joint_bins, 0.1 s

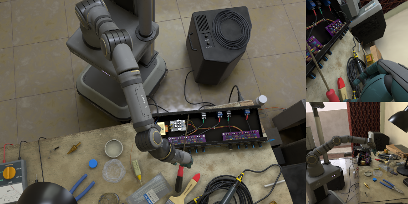R joints -66 56 -19 50 -123 -50 93, 333 582 792, 20 17 -96, -41 91 8, 19, tips 13 17 105, 13 61 105, 5 37 63. Torso joints 368. Camera 464 552 1806, -25 -17 -95, -56 83 0

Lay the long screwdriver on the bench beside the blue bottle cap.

128 130 129 130 130 130 125 62 128 128 128 128 128 128 128 128 128 128
